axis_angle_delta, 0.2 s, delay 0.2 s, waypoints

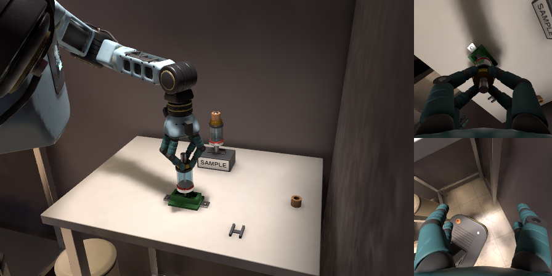R 281 -193 818, 49 38 -78, 46 -88 -14, 112, tips 19 -66 131, 19 66 131, -19 66 131, -19 -66 131. L 363 185 984, 0 -1 -100, 99 14 0, 14, tips 20 15 128, 19 -15 129, -19 -12 128, -19 14 129. Base. Camera 139 -546 1401, 34 84 -42, 93 -38 -2

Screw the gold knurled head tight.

right position: -0.1 0.0 0.0; rotation: 0.23 -0.97 0.08 0.1
left position: 0.0 0.0 0.1; rotation: 0.08 0.04 -1.00 3.1; gripper: 2.1; thumb: 0.0 0.5 0.0; index: 0.0 -0.4 0.0; middle: 0.0 -0.4 0.0; ring: 0.0 0.5 0.0
base: 0.0 0.0 0.0
